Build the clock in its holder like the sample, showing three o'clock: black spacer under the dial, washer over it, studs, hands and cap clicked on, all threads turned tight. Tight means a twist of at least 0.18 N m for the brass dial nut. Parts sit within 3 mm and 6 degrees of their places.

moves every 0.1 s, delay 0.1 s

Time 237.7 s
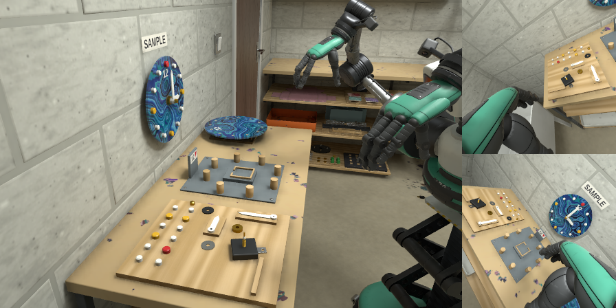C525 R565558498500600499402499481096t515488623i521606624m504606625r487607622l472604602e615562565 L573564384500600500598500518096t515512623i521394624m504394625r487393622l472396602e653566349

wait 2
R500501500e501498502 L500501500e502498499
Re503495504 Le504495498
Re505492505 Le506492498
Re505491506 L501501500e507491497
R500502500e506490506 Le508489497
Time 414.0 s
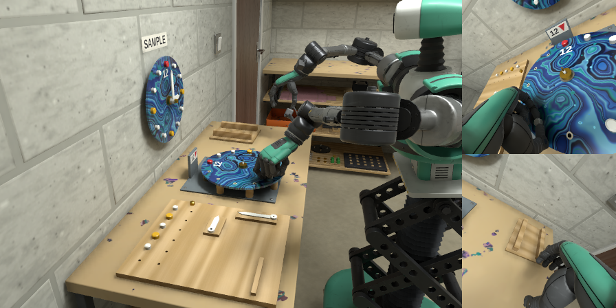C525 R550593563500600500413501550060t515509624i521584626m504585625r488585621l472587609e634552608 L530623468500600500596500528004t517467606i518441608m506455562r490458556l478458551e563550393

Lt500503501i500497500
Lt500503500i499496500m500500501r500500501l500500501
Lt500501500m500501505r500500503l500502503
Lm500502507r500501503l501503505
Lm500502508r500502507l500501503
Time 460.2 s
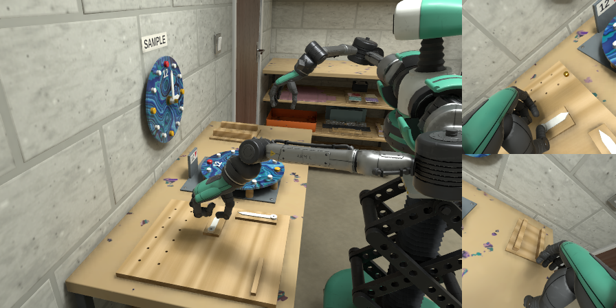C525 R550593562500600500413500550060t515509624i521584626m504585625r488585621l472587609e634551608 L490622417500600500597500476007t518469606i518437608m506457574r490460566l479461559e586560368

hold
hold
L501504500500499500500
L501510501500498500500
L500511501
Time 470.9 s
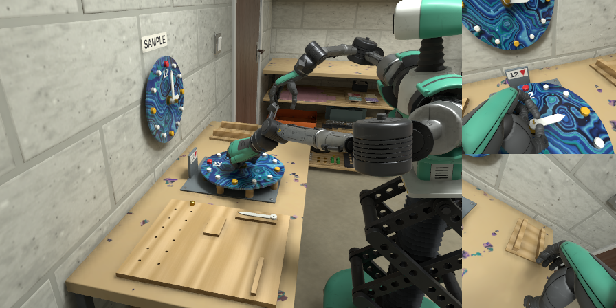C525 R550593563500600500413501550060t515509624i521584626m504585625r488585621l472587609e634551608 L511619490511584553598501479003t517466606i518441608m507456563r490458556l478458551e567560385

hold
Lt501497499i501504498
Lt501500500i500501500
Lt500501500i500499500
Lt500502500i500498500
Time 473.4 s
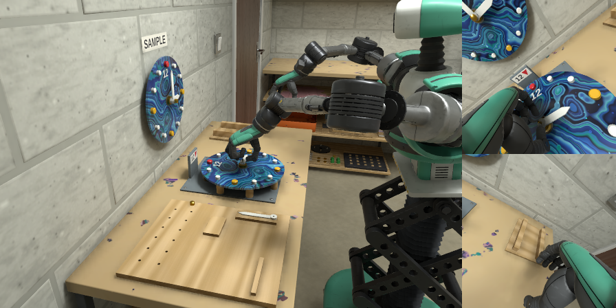C525 R550593563500600500413500550060t515509624i521584626m504585625r488585621l472587609e634551608 L510618487500600501598500478009t518470606i517435608m507457574r490460566l478461559e559547402

Lt500495500i501506500
L500500500499500500500
Li501505499
hold
Lt500499500i500501500
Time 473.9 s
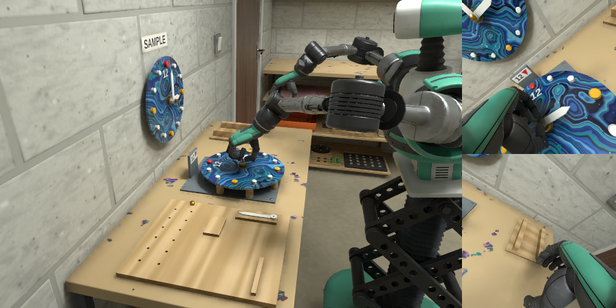C525 R550593563500600500413501550060t515509624i521584626m504585625r488585621l472587609e634551608 L510618487500600500598500479001t518465606i519442608m507457574r490460566l478461559e559547402

Lt500501500
Lt500500499i500503499m500500499
Lt500499500i500501500m499500500
Lt500499499i500502499
Lt500499500i500499500m500500501
L500501500
L500504500
L501507499
L501508499
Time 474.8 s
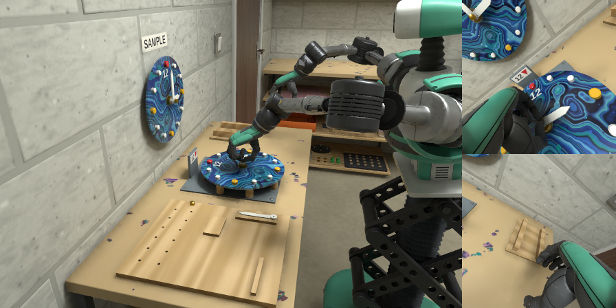C525 R550593563500600500413501550060t515509624i521584626m504585625r488585621l472587609e634551608 L510619487500600500598500478000t518464606i519442608m506457575r490460566l478461559e559548402

L501508499
Lt500498500i500502500m500500499r500500499
L500507499t501496499i501505499m500500497r500500497l501500497
Lt501494498i501506498
Lm500500497r500500497
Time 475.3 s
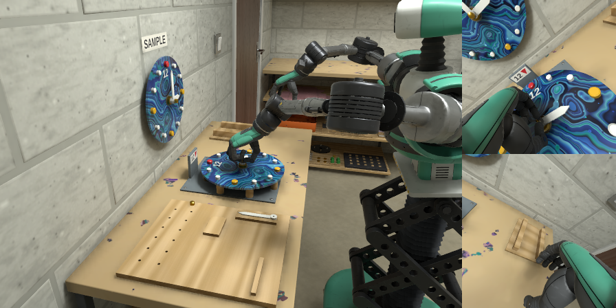C525 R550593563500600500413500550060t515509624i521584626m504585625r488585621l472587609e634551608 L510619487500600500598500479000t518463605i519443606m506457573r490460564l479461558e559548402

Li500502500m500500497r500500497l501500498
L500504499t500498500i500501500m500500499r500500499l500500499
L500500499t500501500i500500501m500500502r500500502l500500501
L500498499t500502500i500499500m500500502r500500502
L500497499t500503501i500498500
L500491498i500497500
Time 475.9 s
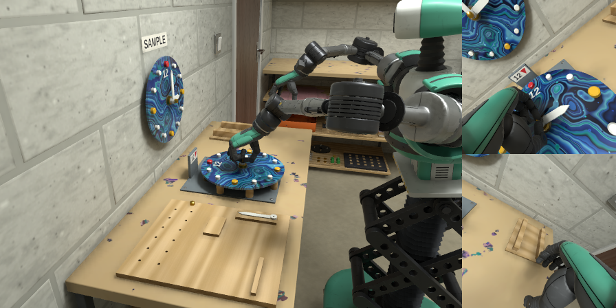C525 R550593563500600500413501550060t515509624i521584626m504585625r488585621l472587609e634551608 L510619487500600500598500478000t518462604i519445605m507457572r491460563l479461557e559548402

L501483496t500502500
L504482487500507500500t500502500i499497501m500500501r500500502l500500501
L507488473500521500500t500503501i499497502m500500502l500500502e522501462
L510495462500532500500i499497502
L512499456500537499500t500502501r499500501
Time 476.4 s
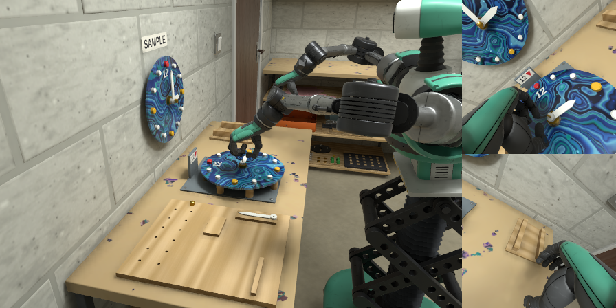C525 R550593563500600500413501550060t515509624i521584626m504585625r488585621l472587609e634551608 L512613481500600500594500466002t518466605i519441606m507457573r491460564l479461558e564547393

L512501454500537499500t500501501l500500501
L511502456500536499500r500500501
L511502458500536499500
L511501458500537499500i500499500m500500501
L512501456500538499500
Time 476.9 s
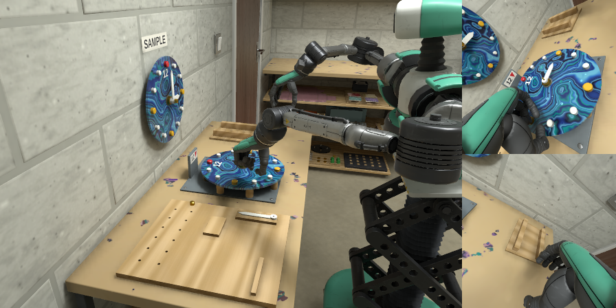C525 R550593563500600500413501550060t515509624i521584626m504585625r488585621l472587609e634551608 L518613458500600500553500415005t518467606i518439607m507457574r490460566l479461559e582557372

L512501453500539499500
L513501451500541499500
L512509456500536498500
L509520465500526498500
L505525479499515499500
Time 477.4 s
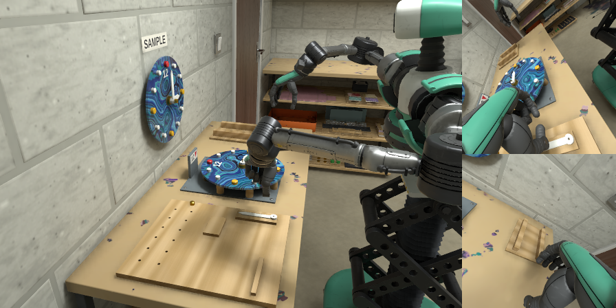C525 R550593562500600500413500550060t515509624i521584626m504585625r488585621l472587609e634551608 L524615434499600501488500401005t518467606i518438607m507457575r490460566l479461559e589561367

L502524491499506499500
L501516498
L501507500
hold
hold
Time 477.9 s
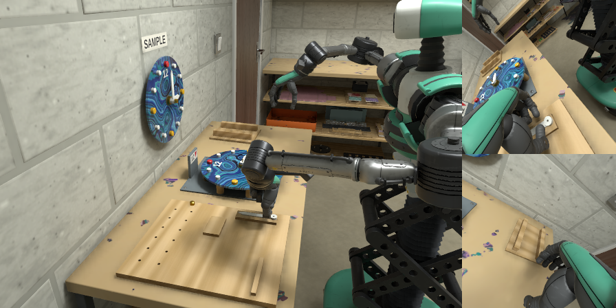C525 R550593563500600500413501550060t515509624i521584626m504585625r488585621l472587609e634551608 L525624428500600500475500403005t518467606i518438607m507457575r490460566l479461559e588563367

L499505499
L499511498500499500500
L499512498
L499508499
L500504500
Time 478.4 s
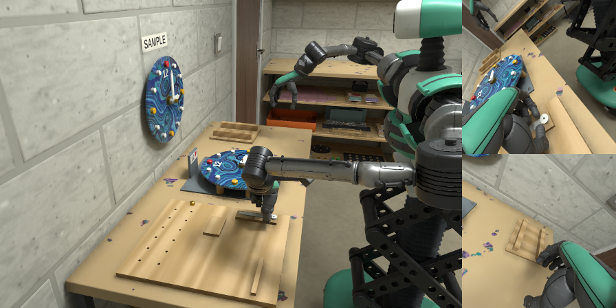C525 R550593563500600500413501550060t515509624i521584626m504585625r488585621l472587609e634551608 L525628428500600500476500403005t518468606i518438607m507457575r490460566l479461559e587564368

hold
hold
Lt500495500i500504501
hold
L500501500i500504501
Lt500503500i500501500
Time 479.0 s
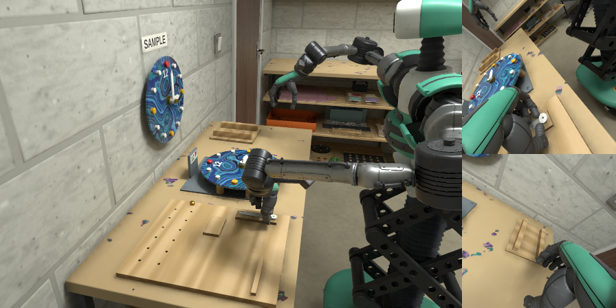C525 R550593563500600500413500550060t515509624i521584626m504585625r488585621l472587609e634551608 L525629428500600500476500403001t518464606i518441608m507457575r490460566l479461559e587564368

Lt500500498i500502498m500500499r500500499l500500499
Lt501497498i501504498m500500497r500500497l500500497
L500499499
L500494499i501504499m500500497r500500497l501499497
L500484500t500495498i501505498m500500497r500500497
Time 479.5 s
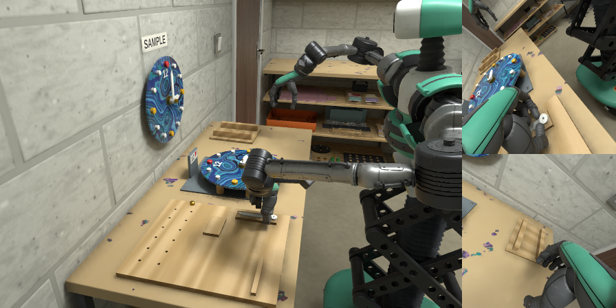C525 R550593563500600500413501550060t515509624i521584626m504585625r488585621l472587609e634551608 L525629428500600500476500403001t518465606i519442607m507457572r490460563l478461557e587564368

L500473500t500494497i501506497m500500497r500500497l501499498
L498466509t500493497m500500497r500500497l500500498e497491501
L493465525m500500497r500500497l500500498e487487508
L489473541m500500497r500499498l500500498e476484516
L485487552m500500497r500499498l500499498
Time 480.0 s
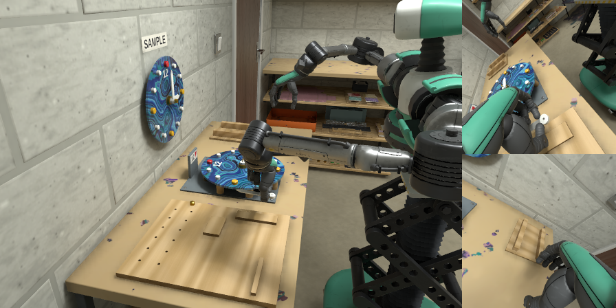C525 R550593562500600500413500550060t515509624i521584626m504585625r488585621l472587609e634551608 L523614435500600500476500403001t518465606i519442607m507456567r491460559l479460553e586560369

L483497559
L483501560m500499498r499499499l500499499
L484501560
L484501560e469494541
L484501559m500499499r500498499e472493544
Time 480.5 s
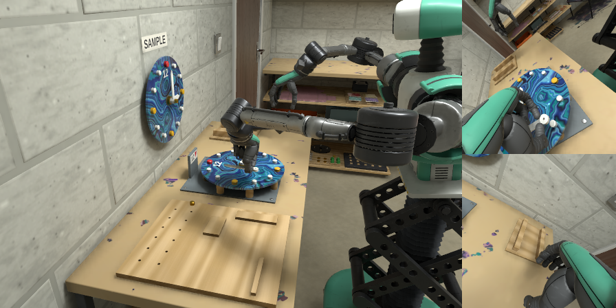C525 R550593562500600500413500550060t515509624i521584626m504585625r488585621l472587609e634551608 L514612465501600499476500403001t518465606i519442607m507455563r490459557l478459551e568555385

L484501556e476495545
L487503545e482502537
L492507528e489505524
L496509512
L499505504
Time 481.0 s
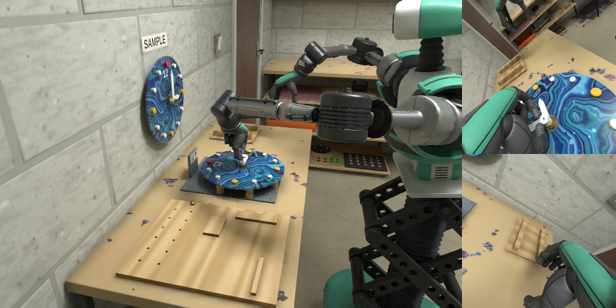C525 R550593563500600500413501550060t515509624i521584626m504585625r488585621l472587609e634551608 L508614488501600499476499403002t518465606i519442607m507455563r490457556l478459551e556554406

hold
hold
hold
L498500500498499499500
L497500500496498497500
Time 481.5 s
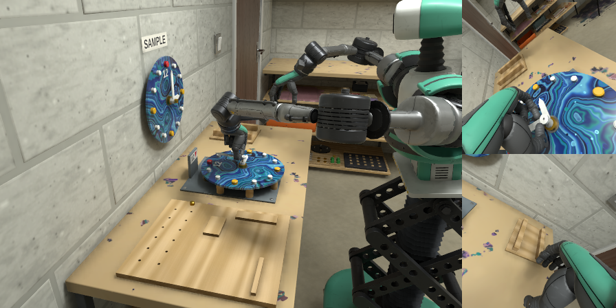C525 R550593563500600500413501550060t515509624i521584626m504585625r488585621l472587609e634551608 L508615488500600500476500403002t518465606i519442607m507455563r490457556l478459551e556555407

L498500500497498497500
L499501501498499498500
hold
hold
hold
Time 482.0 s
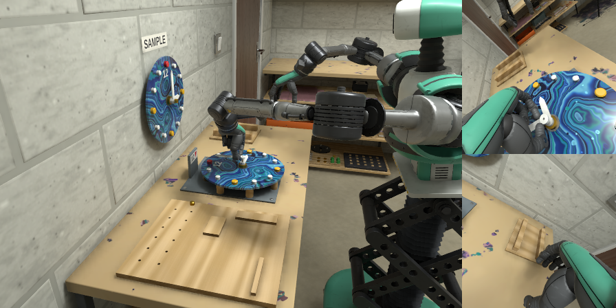C525 R550593563500600500413501550060t515509624i521584626m504585625r488585621l472587609e634551608 L507615488504600495478496403002t518465606i519442607m507455563r490457556l478459551e555554410

hold
L500500500
L501501500
L501502500
hold
L500501500
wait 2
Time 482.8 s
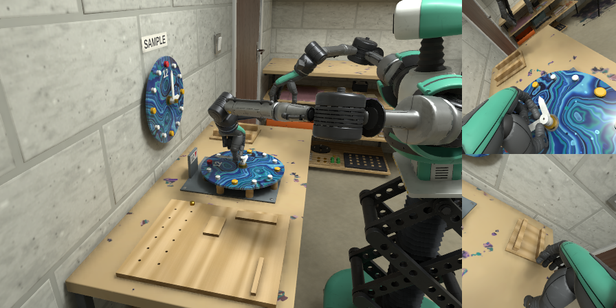C525 R550593563500600500413501550060t515509624i521584626m504585625r488585621l472587609e634551608 L507616488504600495478496403002t518465606i519442607m507455563r490457556l478459551e555555410

L500500500
L500502500
L500503500
L500503500
L500503500
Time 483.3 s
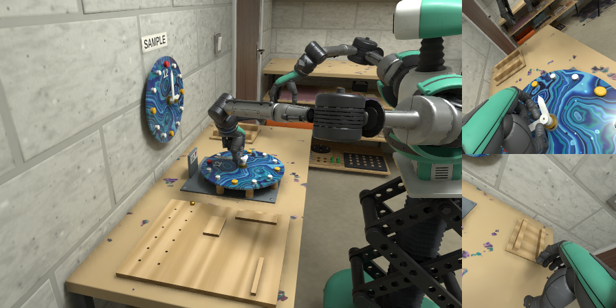C525 R550593563500600500413501550060t515509624i521584626m504585625r488585621l472587609e634551608 L507617488504600495478496403002t518465606i519442607m507455563r490457556l478459551e554555410

L500503500
hold
hold
Lt501495497i500505498
Lt500498499i500502499
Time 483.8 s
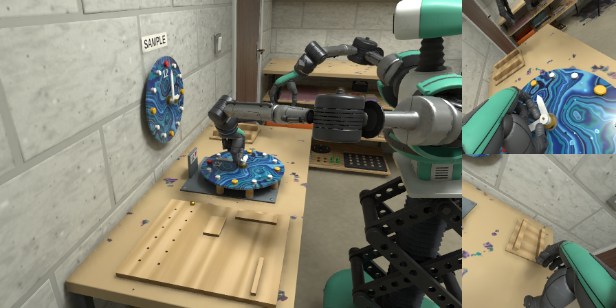C525 R550593563500600500413500550060t515509624i521584626m504585625r488585621l472587609e634551608 L507618488504600495478496403002t518465606i519442607m507455563r490457556l478459551e554556410

Lt500501500i500499500
Lt500501500i500498500
Lt500502500i500497500
Lt500503500i500496500m500501504r500502502l500501502
Lm500501506r500503504l500501503
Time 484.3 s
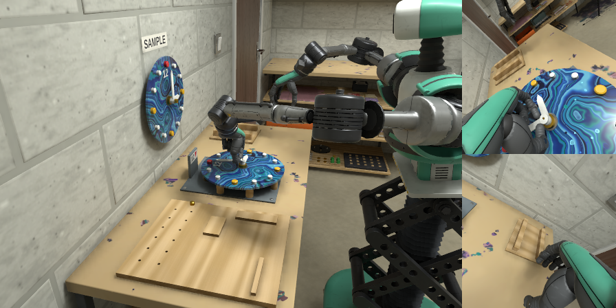C525 R550593563500600500413501550060t515509624i521584626m504585625r488585621l472587609e634551608 L507618489504600495478496403004t518466606i519441607m507455563r490457556l478459551e554556410

Li499498500m500500506r500502506l501503504
Lm500500506l501501505
Lm500501505
L501498500r500500502l500500503
L502495499500500501500r500500502
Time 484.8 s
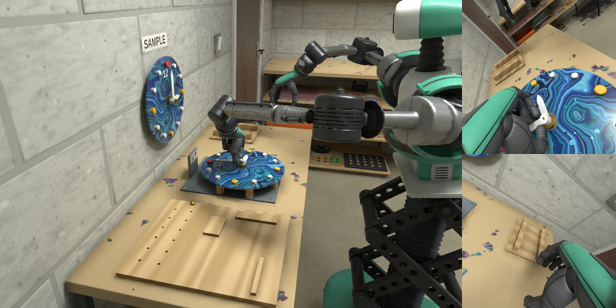C525 R550593563500600500413501550060t515509624i521584626m504585625r488585621l472587609e634551608 L507618489504600495478496403007t518469606i518437607m507456572r490460563l479461557e554556410

L503493498501500501500m499500501r500500502
L506495497503500502500r500500502
L507498496504500503500m500500501
L505499497503500503500
hold
